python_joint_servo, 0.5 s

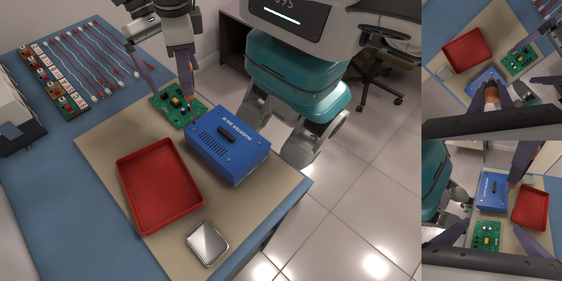R joints 87 71 -75 126 113 -76 -35, 353 -169 172, 0 50 -87, 100 0 -1, 128. L joints 122 3 -98 84 123 -88 47, 393 -52 248, 0 0 -100, -52 -85 0, 29. Torso joints 318. Base. Camera 615 302 614, -35 -45 -82, -74 67 -5
right.servo_j([1.511, 1.239, -1.304, 2.196, 1.978, -1.327, -0.614])
right.gripper.move(0.128)
left.servo_j([2.131, 0.055, -1.708, 1.466, 2.139, -1.538, 0.814])
left.gripper.move(0.029)
torso.move(0.318)
base.move(0.000, 0.000, 0.000)

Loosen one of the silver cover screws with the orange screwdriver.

right.servo_j([1.510, 1.239, -1.305, 2.197, 1.977, -1.326, -0.615])
left.servo_j([2.021, 0.064, -1.587, 1.481, 2.013, -1.619, -0.100])
left.gripper.move(0.000)
